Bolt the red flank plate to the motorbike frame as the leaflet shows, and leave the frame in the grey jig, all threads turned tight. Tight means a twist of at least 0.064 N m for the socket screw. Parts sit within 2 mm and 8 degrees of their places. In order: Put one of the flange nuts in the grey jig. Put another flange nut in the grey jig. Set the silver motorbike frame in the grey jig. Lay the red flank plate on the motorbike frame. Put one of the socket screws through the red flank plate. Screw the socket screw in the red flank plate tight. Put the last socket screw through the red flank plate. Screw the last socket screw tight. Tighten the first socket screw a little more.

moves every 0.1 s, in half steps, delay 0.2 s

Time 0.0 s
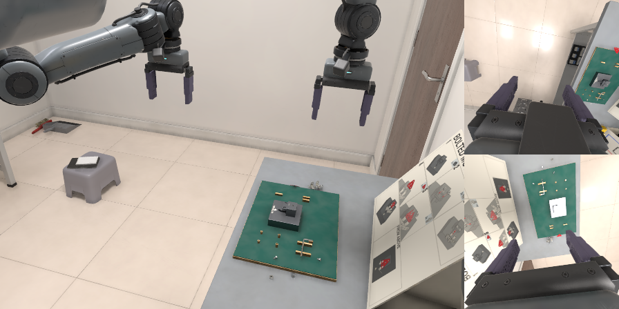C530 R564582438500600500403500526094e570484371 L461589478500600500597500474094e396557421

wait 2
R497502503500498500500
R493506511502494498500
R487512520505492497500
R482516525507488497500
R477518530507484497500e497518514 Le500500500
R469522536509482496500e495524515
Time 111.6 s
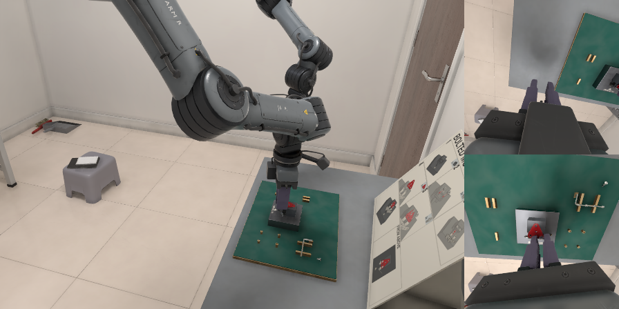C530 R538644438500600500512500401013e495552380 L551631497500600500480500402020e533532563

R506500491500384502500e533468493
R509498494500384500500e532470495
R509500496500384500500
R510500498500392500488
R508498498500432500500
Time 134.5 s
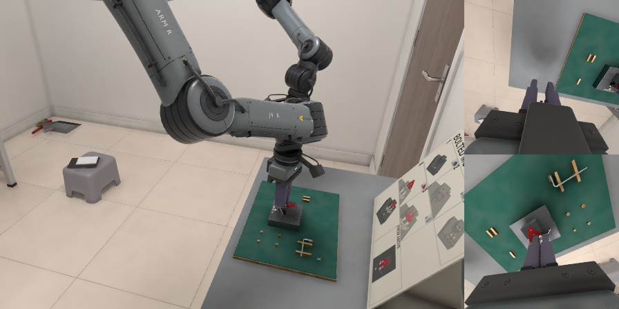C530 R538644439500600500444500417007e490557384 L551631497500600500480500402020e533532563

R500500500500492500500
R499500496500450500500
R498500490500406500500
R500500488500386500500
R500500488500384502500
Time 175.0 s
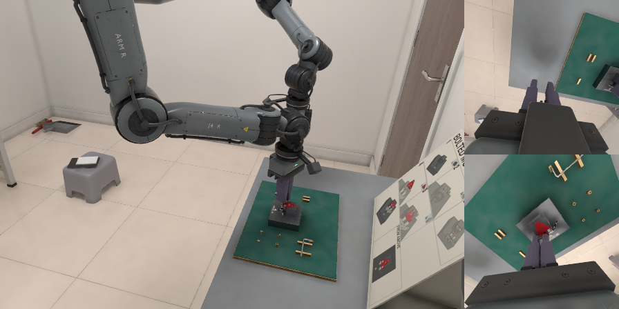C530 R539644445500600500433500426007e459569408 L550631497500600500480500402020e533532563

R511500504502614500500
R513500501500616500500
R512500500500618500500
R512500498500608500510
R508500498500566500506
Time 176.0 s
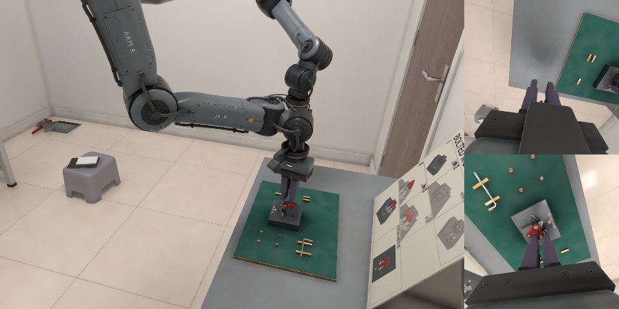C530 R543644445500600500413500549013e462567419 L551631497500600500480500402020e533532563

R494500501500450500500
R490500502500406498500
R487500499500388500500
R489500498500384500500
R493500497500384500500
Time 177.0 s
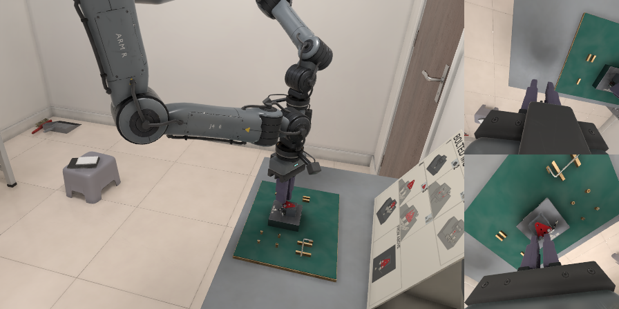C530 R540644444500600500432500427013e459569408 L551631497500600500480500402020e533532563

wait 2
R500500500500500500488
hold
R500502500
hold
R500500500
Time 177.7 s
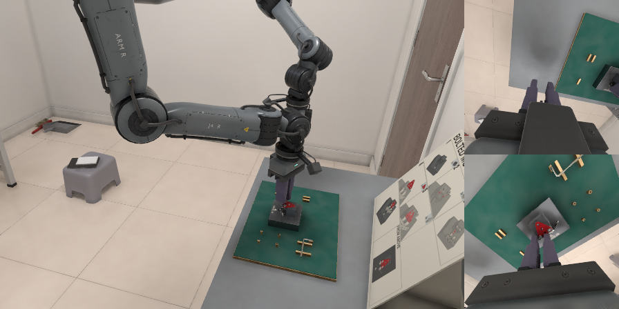C530 R539644445500600500432500426013e459569408 L551631497500600500480500402020e533532563

hold
hold
hold
R502500502500526500500
R507500503500574500500
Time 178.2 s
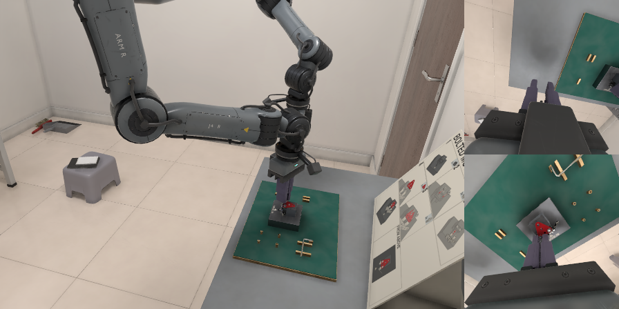C530 R539644445500600500432500426006e459569408 L551631497500600500480500402020e533532563

R509500504500606500500
R511500504500616500500
R510500500500616500500
R512500498500616500500e515492542
R508500498500590500510
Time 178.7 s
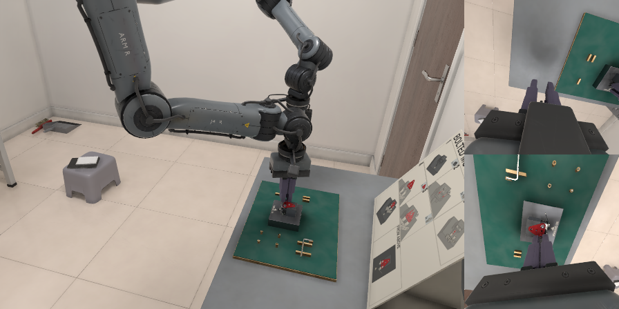C530 R542644446500600500401500510006e460568415 L551631497500600500480500402020e533532563

R504500499498542500506
hold
hold
hold
hold
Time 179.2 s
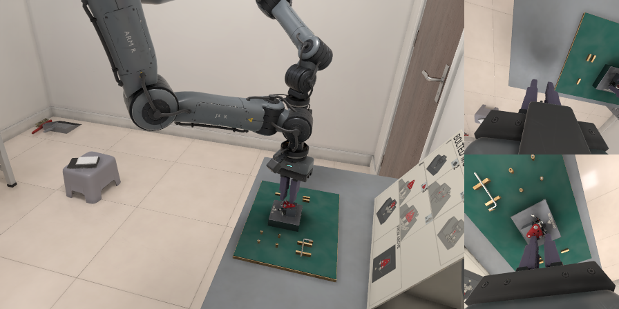C530 R543644445500600500413500550014e462567420 L551631497500600500480500402020e533532563

R498500500500474500500
R494500501500426500500
R490500500500394500500
R487500499500384502500
R487500499502382502500
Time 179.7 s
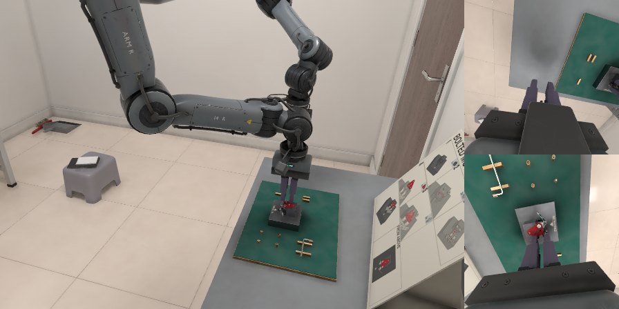C530 R542644445500600499401500515012e461568417 L551631497500600500480500402020e533532563

R491500496502384500500
R493500495500410500488
R497500496500458500500
R500500500
hold
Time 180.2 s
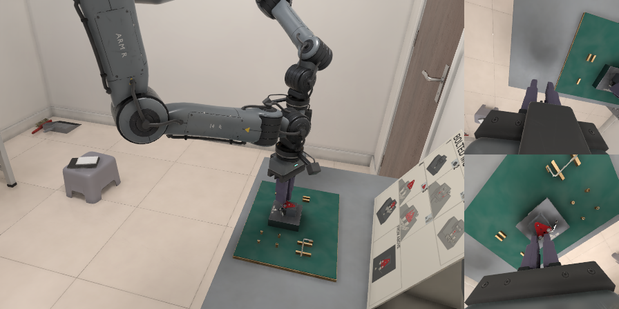C530 R540644445500600499432500427012e459569408 L550631497500600500480500402020e533532563

hold
hold
hold
hold
R502500502500526500500
R505500505500574500500
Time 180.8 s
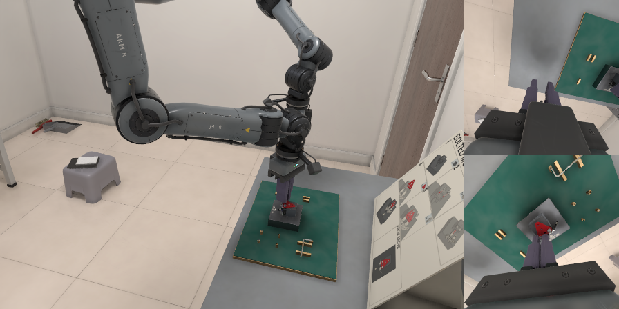C530 R539644445500600500432500427007e459569408 L551631497500600500480500402020e533532563

R509500504500606500500e501498533
R511500504500616500500e504496540
R511500502500618500500
R512500500500616500500
R508500498500590500510
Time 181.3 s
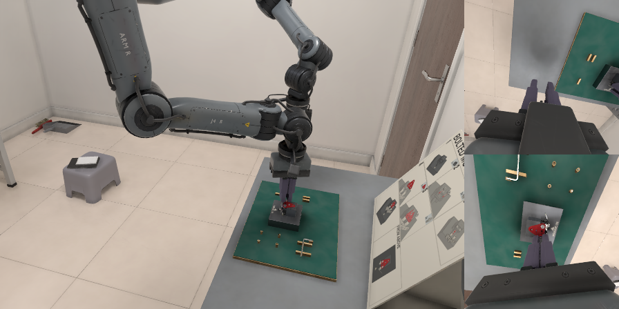C530 R541644446500600500400500499007e460569414 L550631497500600500480500402020e533532563

R504500499500544500506
hold
hold
hold
hold
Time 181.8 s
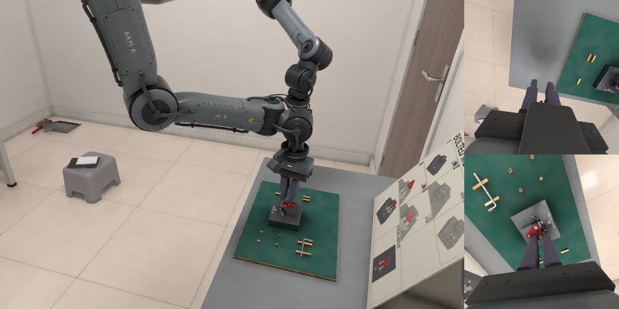C530 R543644445500600500413500550012e462567419 L551631497500600500480500402020e533532563

R498500500500472498500
R495500503500426498500
R490500500500394500500
R489500498500384502500
R489500496500382500500
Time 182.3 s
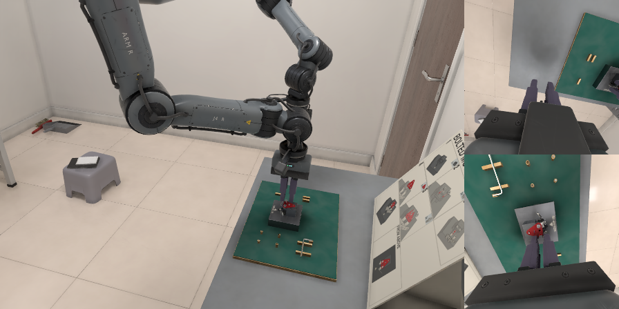C530 R542644446500600500401500515013e461568416 L550631497500600500480500402020e533532563

R491500496502384500500
R491500496502412500488
R498500498500458500500
hold
hold
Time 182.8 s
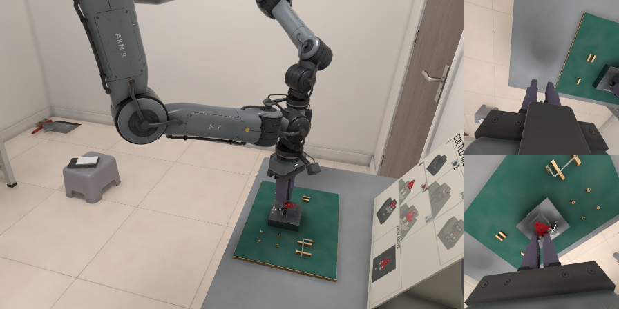C530 R539644445500600500432500426013e459569407 L550631497500600500480500402020e533532563

hold
hold
R500500502500528500500
R505500503500574500500e497498525
R509500504500606500500
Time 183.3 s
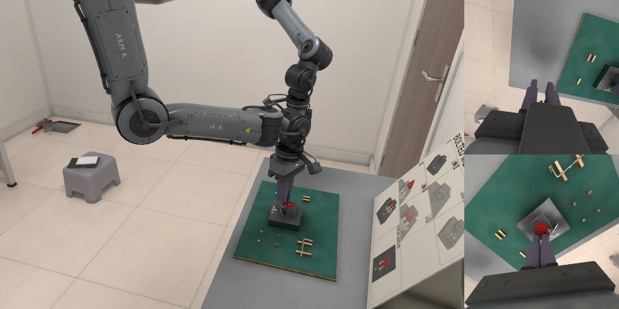C530 R540644445500600500426500432007e459569408 L551631497500600500480500402020e533532563

R511500504500616500500
R511500502500618500500
R510500500500618500500
R508500498500592500510
R504500499500544500506
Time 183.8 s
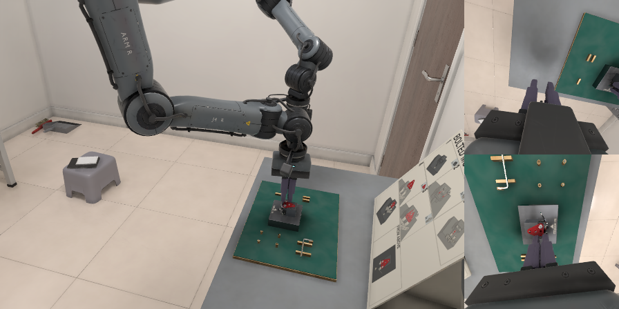C530 R542644445500600500405500532007e461568417 L551631497500600500480500402020e533532563

hold
hold
R498500500500472500500
R495500503500426500500
R490500500500394500500
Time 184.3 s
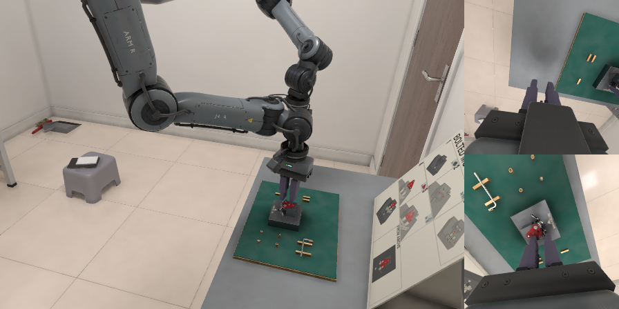C530 R543644445500600500409500542013e462568418 L551631497500600500480500402020e533532563

R489498498502384500500
R489500498502384500500
R491500496500384500500
R493500495500410500500e497502484
R497500496500458500500
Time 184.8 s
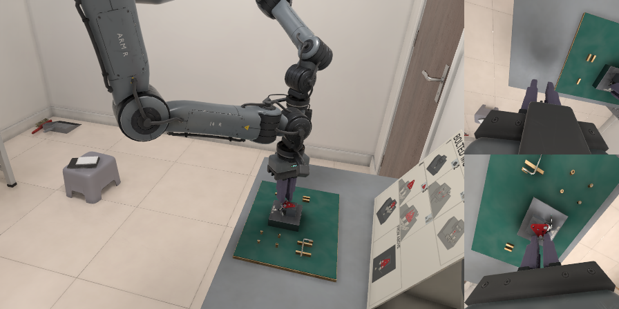C530 R540644445500600500414500450013e459569410 L550631497500600500480500402020e533532563

hold
hold
hold
hold
R500500500500500502488
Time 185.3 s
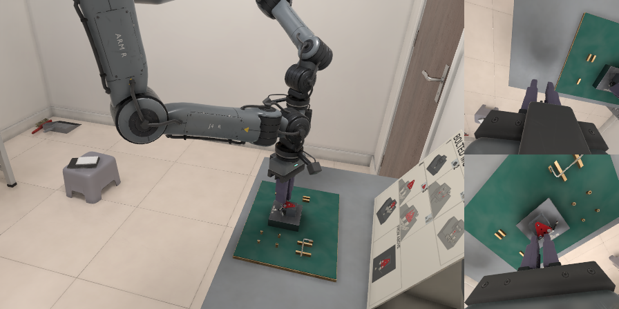C530 R539644445500600500432500426013e459569408 L551631497500600500480500402020e533532563

R500500500
hold
hold
hold
hold
R500500502500508498500
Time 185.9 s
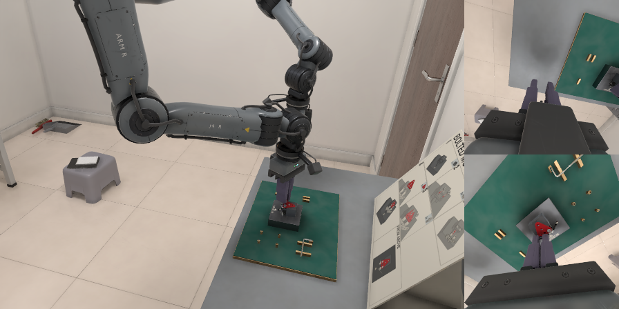C530 R539644445500600500432499426007e459569408 L551631497500600500480500402020e533532563

R503500504500550498500
R507500505502594500500
R509500504502612500500
R511500504500616500500
R512500500500618500500e515492542
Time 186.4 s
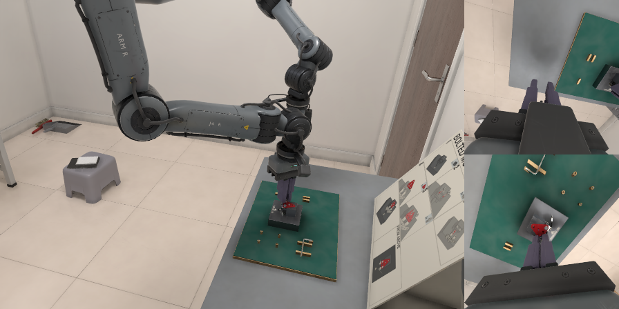C530 R540644445500600500406500466007e459569410 L551631497500600500480500402020e533532563

R510500498500610500510
R506500499500566500506
R502500500500522500500
hold
R500500502500492500500
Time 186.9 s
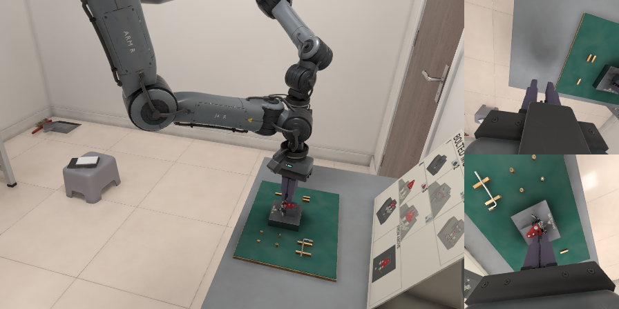C530 R543644445500600500413500549013e462567419 L551631497500600500480500402020e533532563

R496500503500450500500
R492500502500404500500
R489500498500386500500
R489500498500384500500
R489500498500384500500
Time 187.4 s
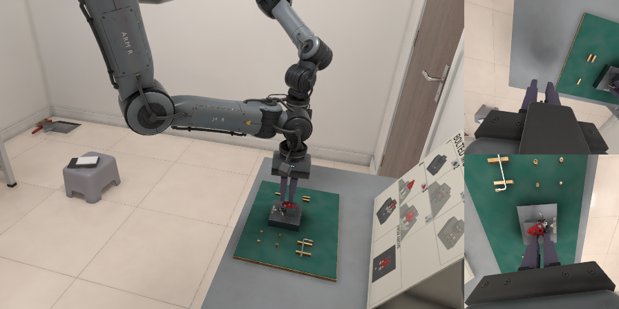C530 R542644446500600500400500503013e461568416 L550631497500600500480500402020e533532563

R491500494502392500488
R495500495502434500500
R498500498500478500500
hold
hold
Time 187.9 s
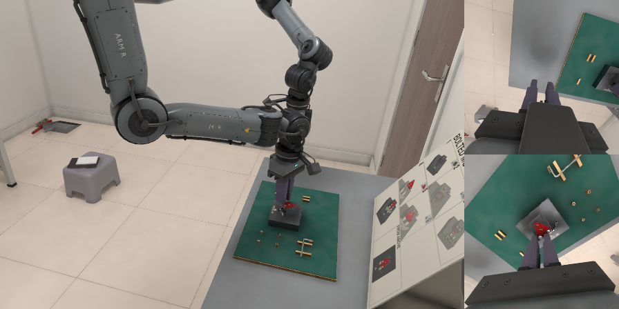C530 R539644445500600500432500426011e459569407 L550631497500600500480500402020e533532563

hold
R500500502500508502500
R505500503500550500500
R509500506500594500500e500498529
R511500504500614500500e503498536
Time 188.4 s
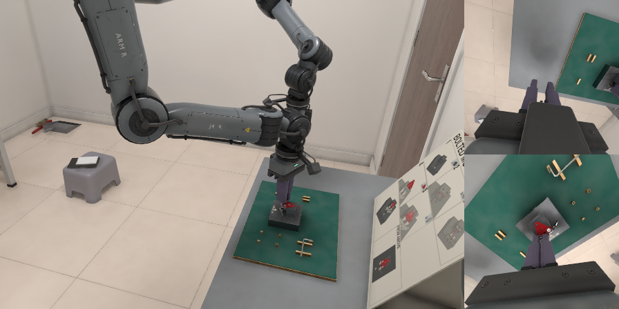C530 R539644445500600500427500432006e459569408 L551631497500600500480500402020e533532563

R511500502500616500500e507496535
R512500500500616498500e512494536
R512500498500610498510
R508500498500568500506
R504500499500522500500
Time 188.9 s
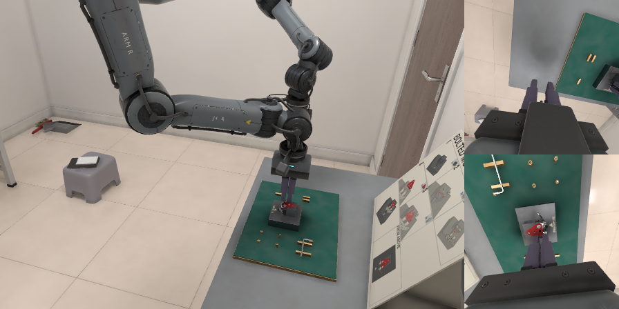C530 R542644445500600500405500531006e461568417 L550631497500600500480500402020e533532563

hold
hold
R500500500500500500500
R498500500500492500500
R494500501500450500500
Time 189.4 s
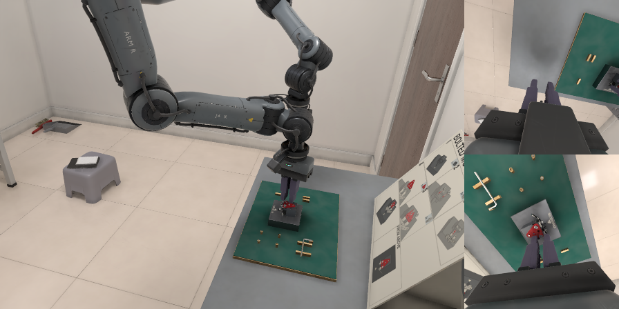C530 R543644445500600500413500549012e462567420 L551631497500600500480500402020e533532563

R490500502500406500500
R489500498500386500500
R489500498500384500500
R491500498500384500500
R491500496502392500488
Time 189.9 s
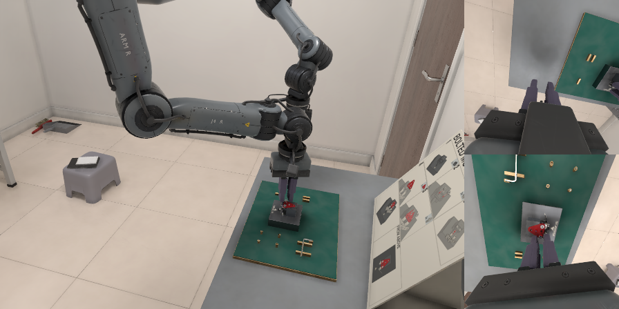C530 R541644445500600500402500481012e460569413 L550631497500600500480500402020e533532563

R495500495502434500500
R498500498500478500500
R500500502
hold
hold
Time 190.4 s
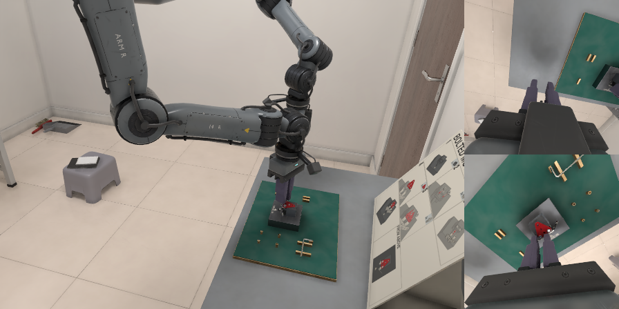C530 R539644445500600500433500426007e459569407 L550631497500600500480500402020e533532563

R500500500500508500500
R505500503500550500500
R507500505500594500500
R511500504500614500500e504496538
R511500502502618500500
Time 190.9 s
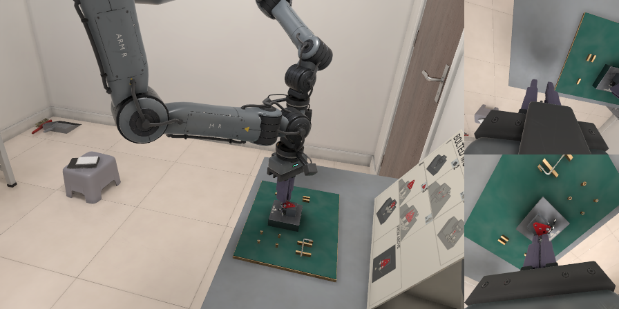C530 R540644445500600500416500446007e459569408 L550631497500600500480500402020e533532563

R512500500500616500500
R510500498500608500510
R506500499500568500506
hold
R500500500500502500500
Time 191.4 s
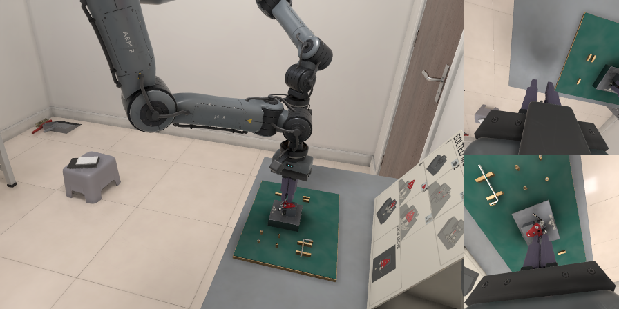C530 R543644445500600500411500546007e461568418 L551631497500600500480500402020e533532563

hold
hold
R500500500500492500500
R496500501500450500500
R492500502500406500500
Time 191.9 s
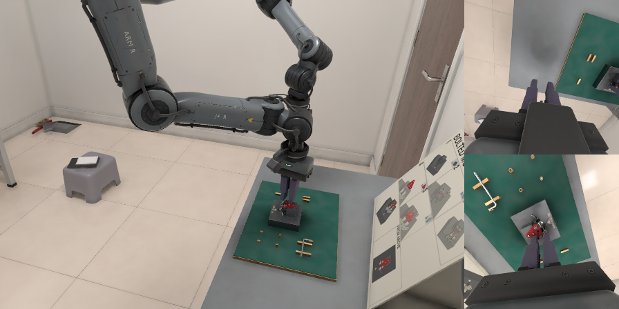C530 R543644445500600500412500547013e462568419 L551631497500600500480500402020e533532563

R488500500500386500500
R489500498500382500500
R491500496502384500500
R493500495502392500500
R493500497500434500500
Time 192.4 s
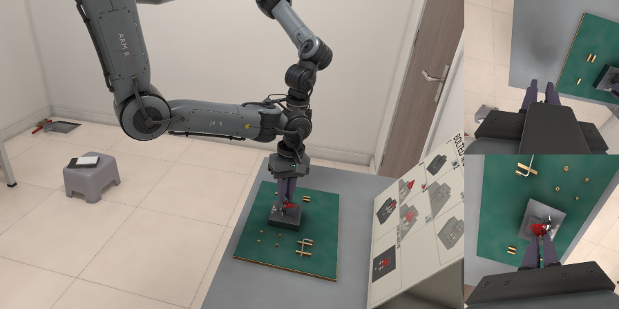C530 R540644445500600499409500459013e460569411 L550631497500600500480500402020e533532563

R498500498500478500500
hold
hold
R500500500500502500488
hold
hold
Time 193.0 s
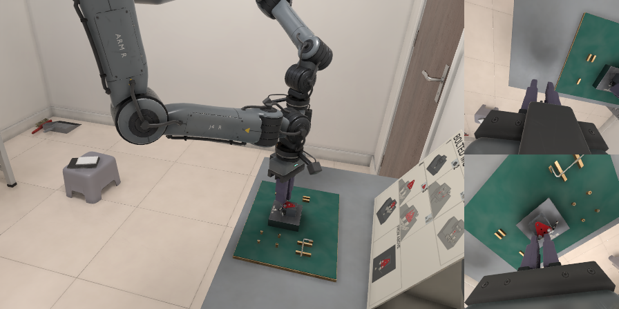C530 R539644445500600500433500426013e459569407 L551631497500600500480500402020e533532563

hold
hold
hold
R500502502500508500500
R505502503500550500500
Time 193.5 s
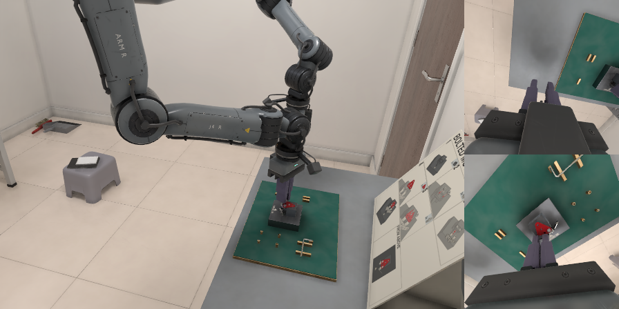C530 R539644445500600500432500426007e459569407 L551631497500600500480500402020e533532563

R507500507500594500500e500498531
R511500504500612500500
R511502504500616500500
R512500500500618500500
R512500498500610498510
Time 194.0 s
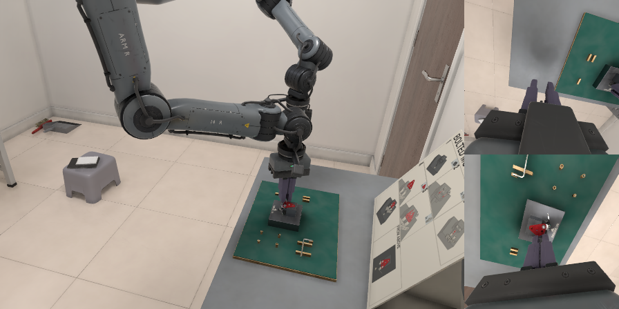C530 R541644446500600500401500487007e460569412 L550631497500600500480500402020e533532563

R508500498500568498506
hold
R502500500500504500500
R500500500500500500500
hold
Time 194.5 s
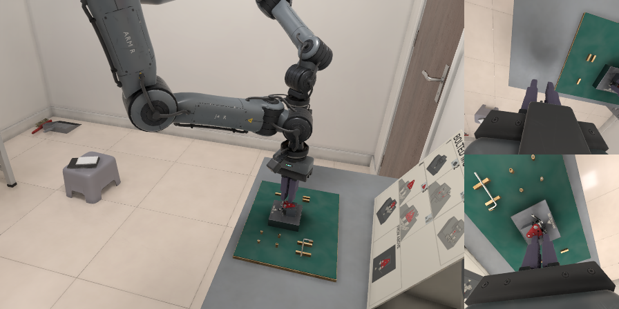C530 R543644445500600500413500549013e462568419 L550631497500600500480500402020e533532563

R498502500500492500500
R496500501500450500500
R492500502500406500500
R488500500500386500500
R488500500500382500500
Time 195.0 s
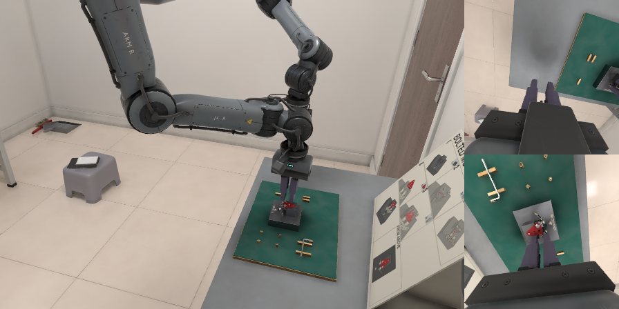C530 R542644445500600500403500525013e461568417 L551631498500600500480500402020e533532563

R491500496502384500500
R493500493502394500488
R495500497500434500500e496500493
R498500500500478500500
hold
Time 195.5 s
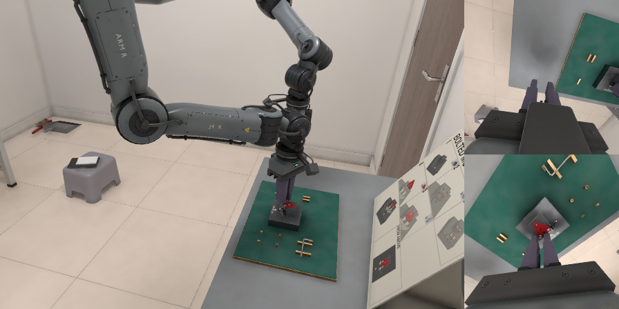C530 R540644444500600500429500429013e459569408 L551631497500600500480500402020e533532563

R500500498
R502500498500500500500
R502500498500508500500
R504500501500550500500
R509500502500594500500
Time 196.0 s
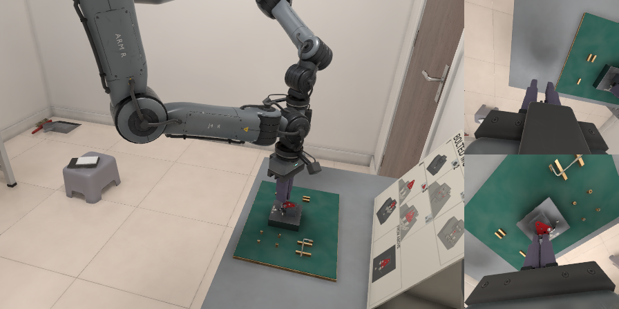C530 R539644445500600500432500427006e459569408 L550631497500600500480500402020e533532563

R511500502500614500500
R512500500498618500500
R512500498498616500500
R509500496500608500510
R505500497500566500506
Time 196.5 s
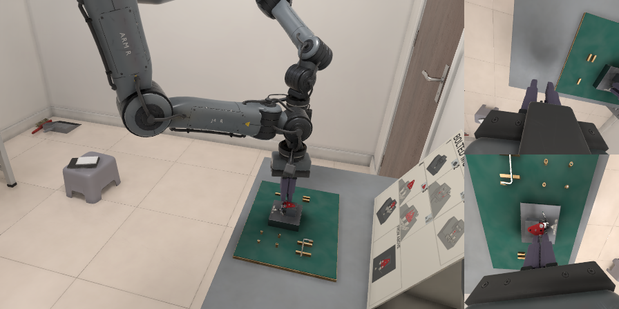C530 R542644446500600500401500511007e460568414 L551631498500600500480500402020e533532563

R502500500500522500500
R500500500e504498507
hold
hold
R498500500500490500500
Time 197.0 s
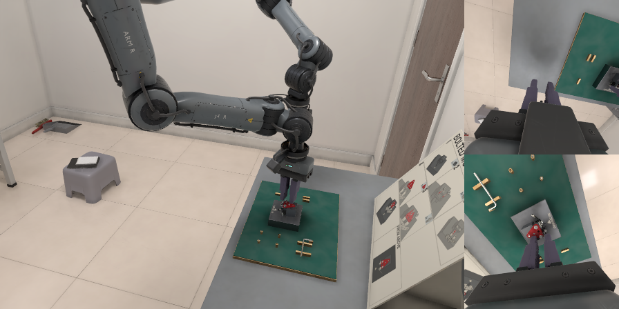C530 R543644445500600500413500550017e462567419 L550631497500600500480500402020e533532563

R494500501500450500500
R492500502500406500500
R490500500500386500500
R489500498500384500500
R489500496500384500500
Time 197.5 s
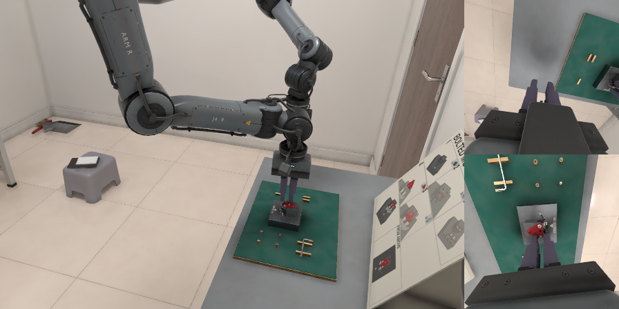C530 R542644446500600500400500503013e461568416 L550631497500600500480500402020e533532563

R491500496502392500488
R495500497502434500500
R498500498500478500500
R500500500
R500500502500510500500
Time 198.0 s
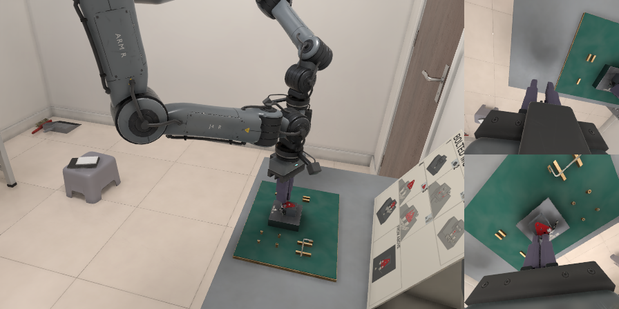C530 R539644445500600500432500426007e459569407 L551631497500600500480500402020e533532563

R505500503502550500500
R507500505500594500500e500498531
R511500504500614500500
R511500504500616500500
R512500500500618500500
